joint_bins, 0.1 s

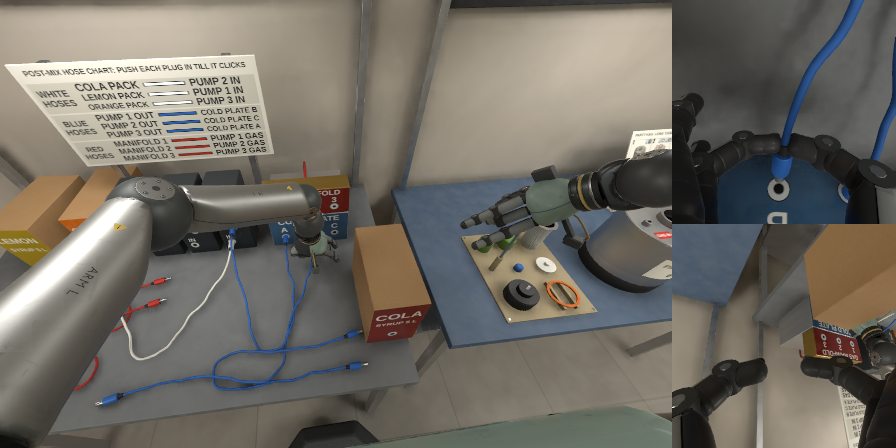R joints 95 99 -87 124 -56 9 -5, 491 -389 329, 54 38 -75, -57 82 0, 25, tips 0 -22 129, 23 102 130, 0 21 130, -23 101 131. L joints 84 -1 -121 61 -53 -6 67, 637 -2 35, 27 0 -96, 0 100 0, 3, tips 0 11 129, 23 -75 146, 0 -9 131, -23 -75 146. Torso joints 813. Base. Camera 133 -13 738, 66 -8 -75, -13 -99 0

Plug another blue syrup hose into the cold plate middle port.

128 128 128 128 128 128 128 51 128 128 128 128 128 128 128 128 128 128 128 128 127 125 128 120 127 133 124 0 128 128 128 128 128 128 128 128 128 128 128 128 128 128 128 128
